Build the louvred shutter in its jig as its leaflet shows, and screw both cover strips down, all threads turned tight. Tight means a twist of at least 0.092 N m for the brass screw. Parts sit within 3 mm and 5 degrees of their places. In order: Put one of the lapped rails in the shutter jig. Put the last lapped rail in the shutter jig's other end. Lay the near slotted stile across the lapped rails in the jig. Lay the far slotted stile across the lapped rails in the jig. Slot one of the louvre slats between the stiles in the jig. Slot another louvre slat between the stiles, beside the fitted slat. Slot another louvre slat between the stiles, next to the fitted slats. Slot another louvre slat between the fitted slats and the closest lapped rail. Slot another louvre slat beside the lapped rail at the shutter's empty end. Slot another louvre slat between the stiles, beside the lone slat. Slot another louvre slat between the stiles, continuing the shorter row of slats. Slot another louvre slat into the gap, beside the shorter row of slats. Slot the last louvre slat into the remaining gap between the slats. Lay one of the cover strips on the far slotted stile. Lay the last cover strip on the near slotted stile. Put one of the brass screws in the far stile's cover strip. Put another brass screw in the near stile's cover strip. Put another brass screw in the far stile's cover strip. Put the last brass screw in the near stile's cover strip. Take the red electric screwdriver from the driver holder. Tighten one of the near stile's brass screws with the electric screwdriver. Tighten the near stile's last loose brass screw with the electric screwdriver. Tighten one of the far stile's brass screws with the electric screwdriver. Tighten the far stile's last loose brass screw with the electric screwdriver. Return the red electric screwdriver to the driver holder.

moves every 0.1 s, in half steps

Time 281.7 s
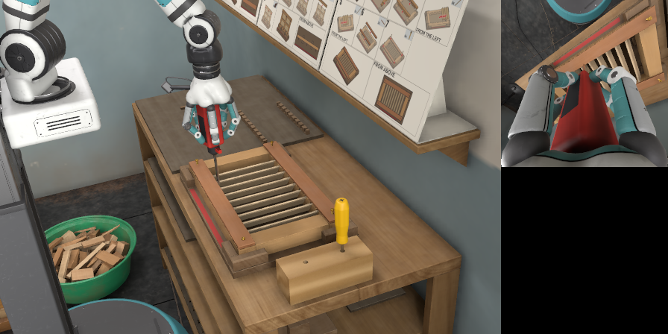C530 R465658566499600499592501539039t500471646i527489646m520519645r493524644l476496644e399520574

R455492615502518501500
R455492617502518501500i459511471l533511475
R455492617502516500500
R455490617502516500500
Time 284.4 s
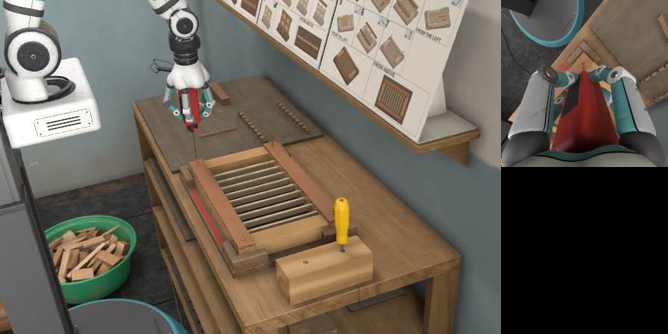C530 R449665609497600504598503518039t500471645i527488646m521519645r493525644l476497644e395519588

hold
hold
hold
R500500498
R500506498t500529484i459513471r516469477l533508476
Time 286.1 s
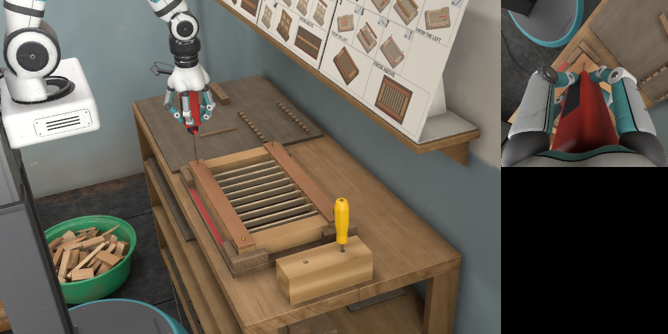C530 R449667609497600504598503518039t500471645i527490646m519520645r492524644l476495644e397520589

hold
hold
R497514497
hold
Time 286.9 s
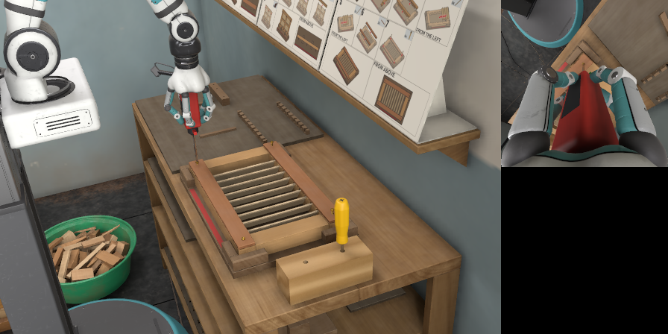C530 R449668609497600504599503517039t500471645i527490646m519520645r492524644l476495644e398520589

R497512497
R497512497
R498512499
R498512499
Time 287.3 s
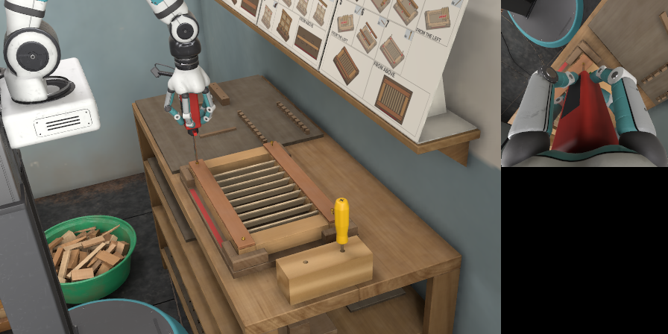C530 R449668609497600504599503517039t500471645i527490646m519520645r492524644l476495644e398520589

hold
R497512497
R497512497
R497512497
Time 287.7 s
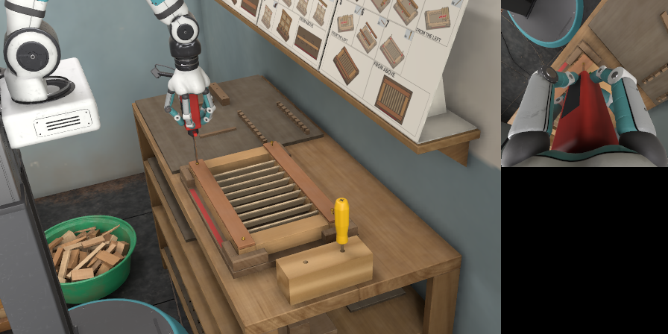C530 R449669609497600504599503517039t500471645i527490646m519520645r492524644l476495644e399521589

R498514499
hold
hold
R498514499
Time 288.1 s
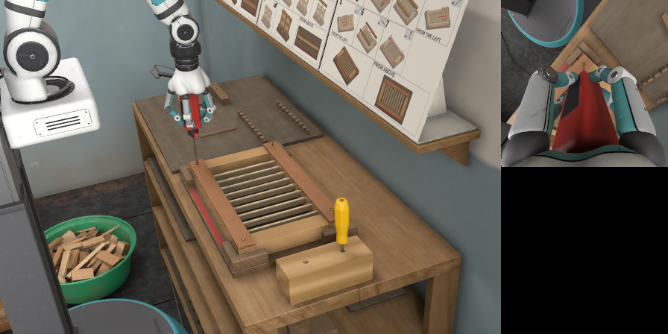C530 R449669609497600504598503518039t500471645i527489646m520519645r493525644l476497644e399521589

R502498500500500500500
hold
hold
R500498500m472475476r511465476l533503477
hold
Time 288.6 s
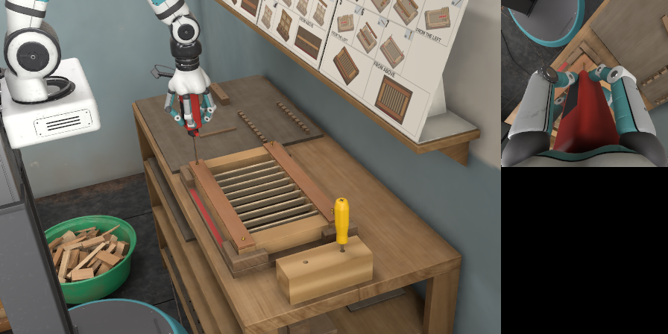C530 R449669609496600504598503520039t500471645i527487646m522518645r495525644l477498644e399521589

hold
R500496500500496500500
R500494500500486498500
R500494500501482498500
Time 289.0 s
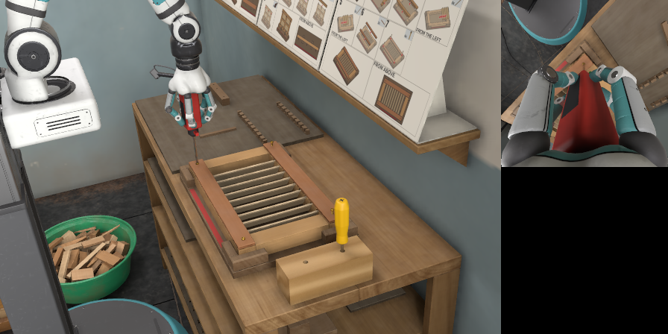C530 R449669609496600503596503528039t500471645i527489646m520519645r493524644l476496644e399521589

R500492500502480500500
R500490498500482500500
R500490498500482500500m476472476r516467475l534508476
R498494499500482500500i461513472m478471476r517467474l534509475
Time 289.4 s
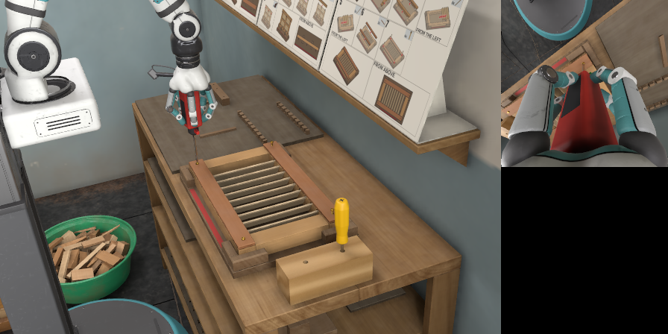C530 R449668610496600503591503541038t500471645i527491646m518521645r491524645l476495644e398520589

R500496498500482500500
R500498498500482500500
R498496499500482500500
R498494499500482500500i460512472m478471476r517468474l534509475
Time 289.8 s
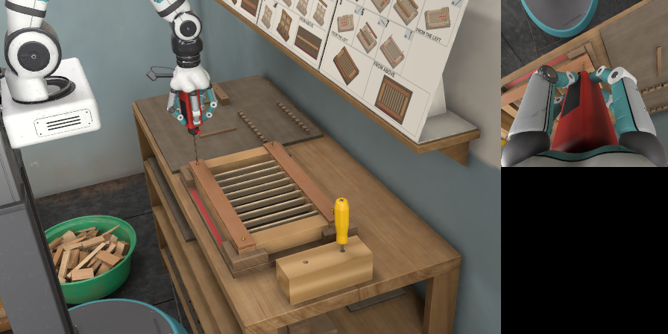C530 R449667610495600502585503553039t500471645i527490646m518520645r491524645l476495644e398520589

R498494499500482500500
R500494498500488500500
hold
Ri460512472m478471476r518468475l534510476
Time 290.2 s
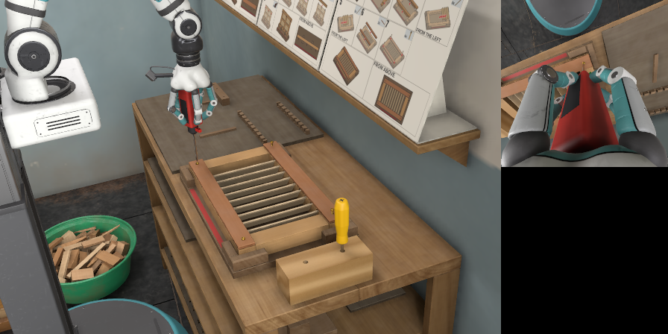C530 R449667610495600501581503559039t500471645i527490646m519520645r492524645l476496644e398520589

hold
hold
R498488499
R502478500
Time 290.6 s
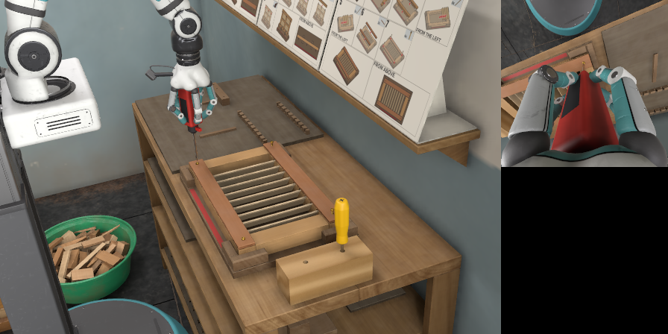C530 R449666610495600501581503559039t500471645i527489646m519520645r492524644l476496644e397520589

R520464506502504500500i460511472m479470476l533510476
R544458514502512500500
R578464525500520500500
R602478534500526500500
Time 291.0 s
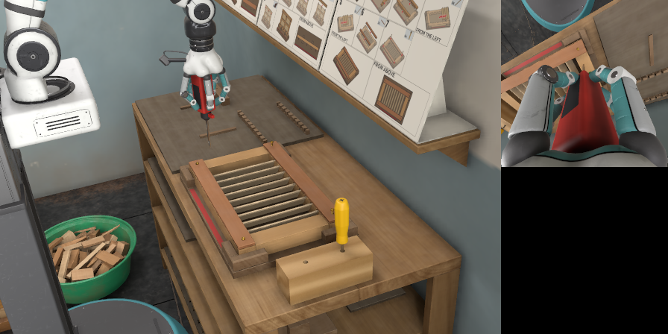C530 R461659614495600502587503550039t500471645i527489646m520519645r493525644l476497644e398520589

R616486539500528500500
R618486540500530500500
R616486541500530500500
R612488540501530498500
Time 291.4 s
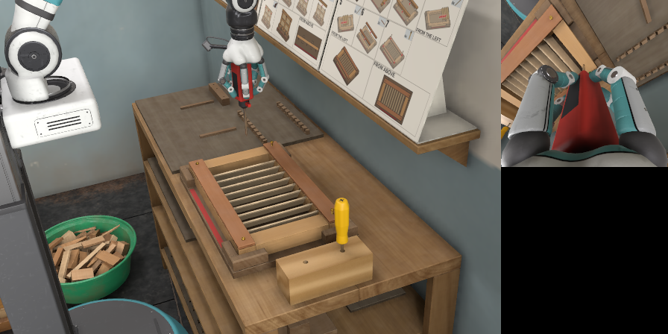C530 R487657623495600503595504530039t500471645i527488646m521519645r494525644l476497644e413528594

R594502534501524498500
R571518524501518498500
R540524513501510498500
R515520503
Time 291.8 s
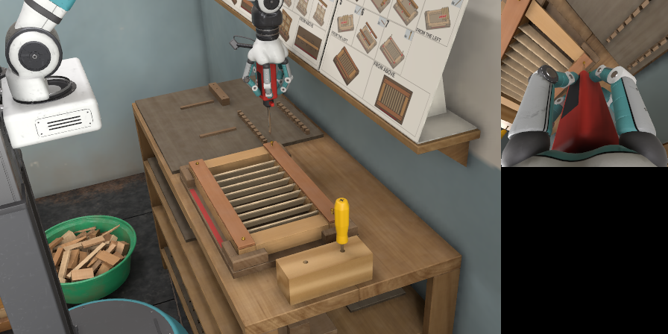C530 R500661628496600504598503519039t500471645i527488646m521519645r494525644l476497644e424537598

R501508498500502498500
R497500497
R498496499t500529484r517468475
hold
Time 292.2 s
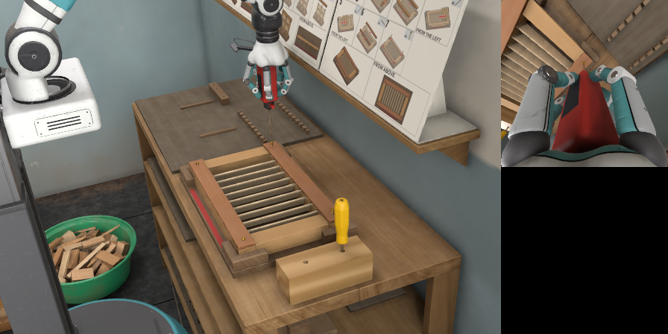C530 R500662628497600503598502518039t500471646i527488646m521519645r494525644l477497644e425538599

hold
R500498498
R500502498
R500508498
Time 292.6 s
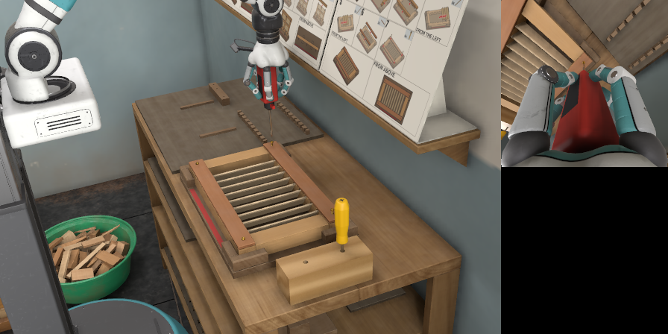C530 R500663628497600503598502518039t500471646i527488646m521519645r495525644l477498644e425538599

R500512498502500500500
R498510499
R498506499
Rt500529483i459513471r515468476l532507477
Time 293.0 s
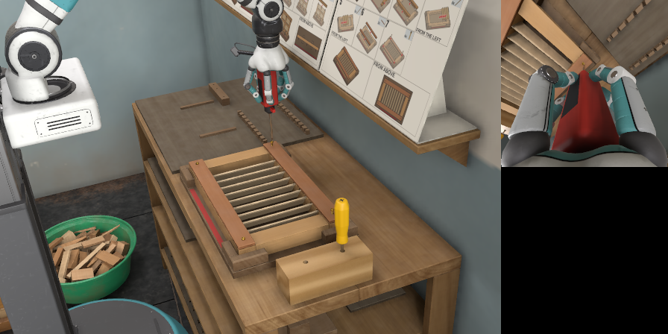C530 R500665628497600504598502518039t500471646i527488647m521519645r495525644l477498644e426539599

hold
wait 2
R499498496
R499502496
R500506498
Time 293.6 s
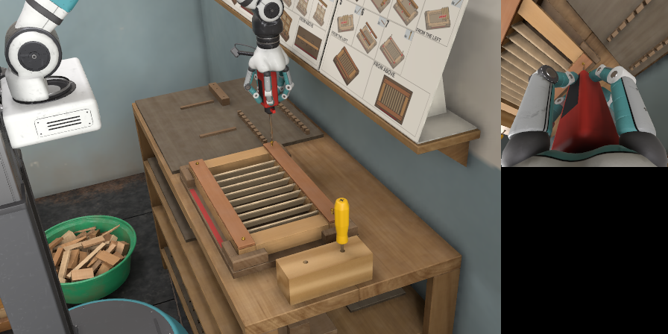C530 R500666628497600504598502518039t500471646i527488647m521519645r495525644l477497644e426539599

R498510499
R498512499
R498514499
R500516498
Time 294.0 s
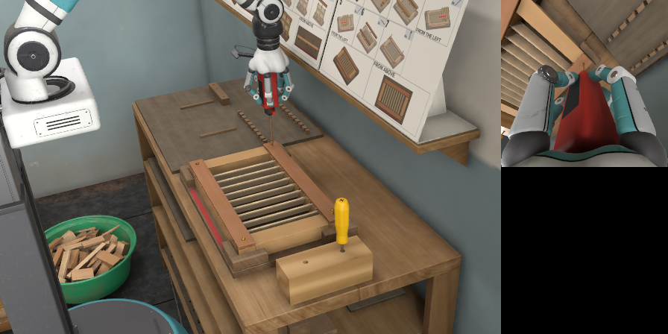C530 R500666628497600504598502518039t500471646i527488646m521519645r495525644l477498644e427540599

R498518499
R495518497i459514471m476472476r514468476l532506478
R495518497i460516471m473474475r512466475l533504477
hold
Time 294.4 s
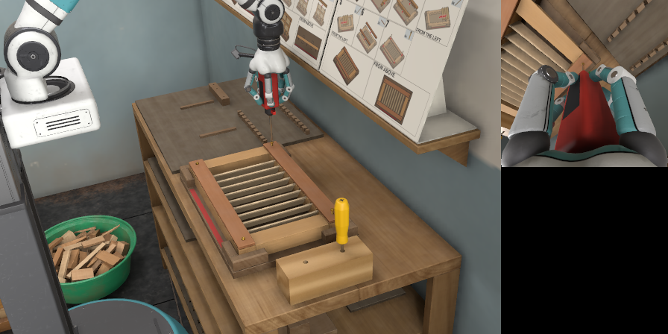C530 R500667629497600504598502518039t500471645i527488646m521519645r494525644l477498644e428540600

R495518497
R495518497
R495518497500502500500
R495518497
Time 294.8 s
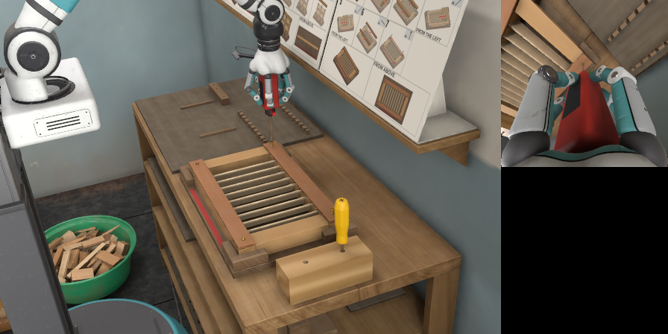C530 R500667629497600504598502518039t500471645i527489646m519520645r493524644l476497644e428541600

R495518497
R495518497
R495518497
hold
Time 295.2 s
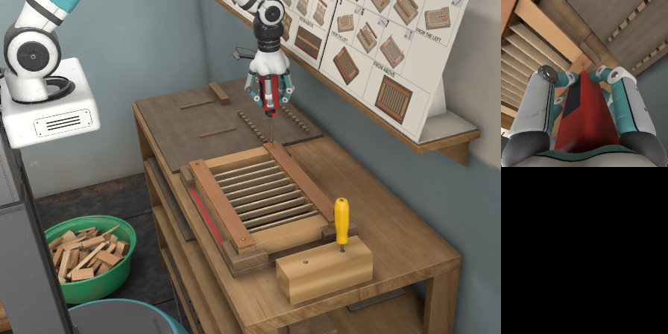C530 R501668628497600504598502517038t500471645i527489646m519520645r493524644l476497644e428541600

R495518497
R495518497
hold
R495518497
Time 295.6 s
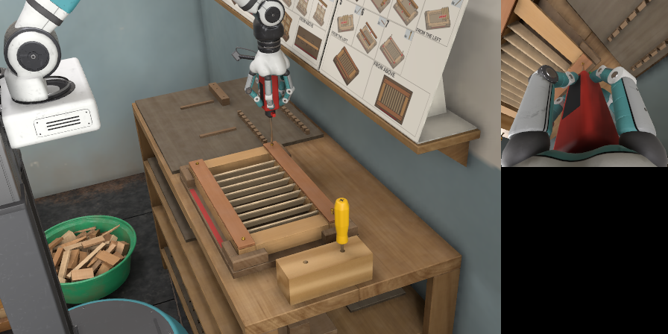C530 R500668628497600504598502517038t500471645i527489646m519520645r493524644l476497644e428541600

hold
R495518497
R495518497500502500500
hold
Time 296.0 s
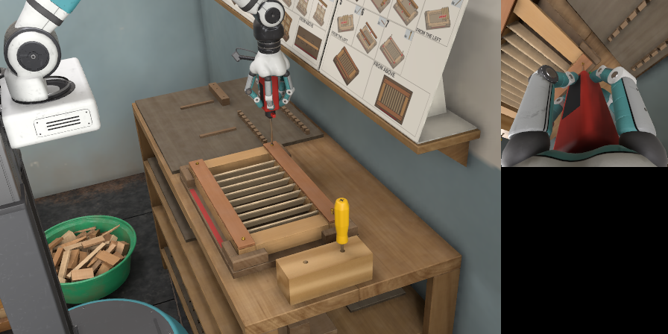C530 R500669628497600504599502517038t500471645i527489646m519520645r493524644l476497644e428541600

R495518497
hold
R495518497
hold
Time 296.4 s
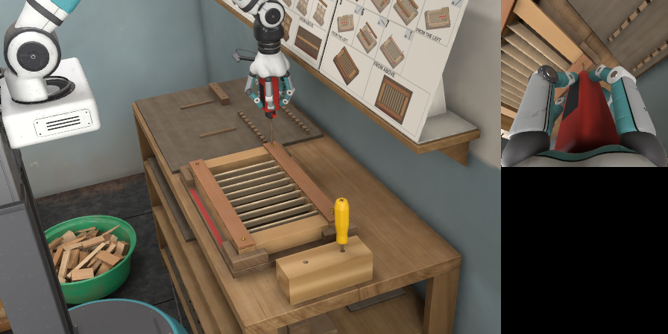C530 R500669628497600504598502518039t500472645i527488646m522518645r496525644l477499643e429541600

hold
R496518501
R500498500500500500500
hold
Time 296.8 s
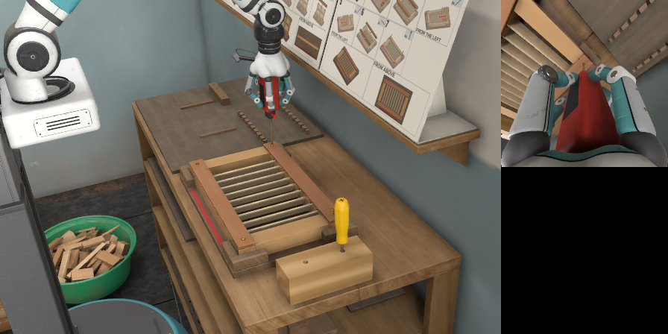C530 R500669628496600504598503519039t500472645i527488646m522518645r496526644l477499643e429542600

hold
hold
hold
R500496498500494498500
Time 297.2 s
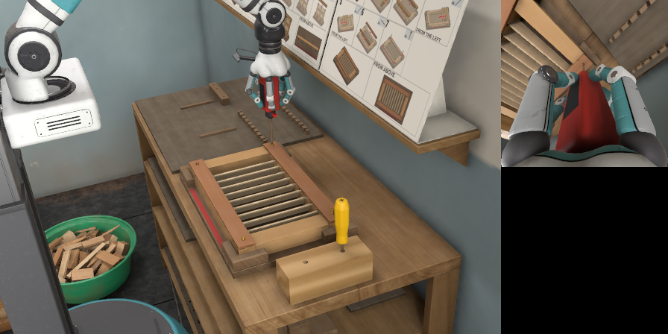C530 R501669628496600504598503520039t500472645i527488646m522518645r496525644l477499643e429542600

R500494498500484498500
R500492498501480498500
R498492499502478500500i460514472m475473476r514467476l533506477
R500490498500480500500
